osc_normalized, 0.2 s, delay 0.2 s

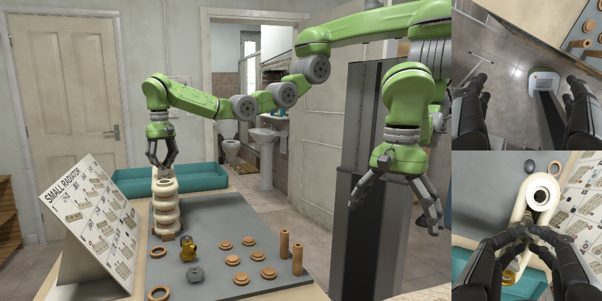R 659 -378 228, 0 0 -100, 100 -5 0, 5, tips 19 -10 147, 18 11 147, -18 10 146, -18 -11 146. L 460 252 210, 0 0 -100, 0 -100 0, 126, tips 18 74 147, 18 -74 147, -18 -74 147, -18 74 147. Base. Camera 1043 424 458, -62 -75 -21, -77 64 -2

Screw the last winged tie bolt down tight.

[0.000, 0.003, 0.001, 0.000, 0.001, 0.662, 0.92, 0.000, 0.000, 0.000, 0.000, 0.000, 0.000, 0.000, 0.000, 0.000, 0.000, 0.000, 0.000, 0.000, 0.000, 0.000, 0.000, 0.000, 0.000, -1.00, 0.000, 0.000, 0.000, 0.000, 0.000, 0.000, 0.000, 0.000, 0.000, 0.000, 0.000, 0.000, 0.000, 0.000, 0.000]
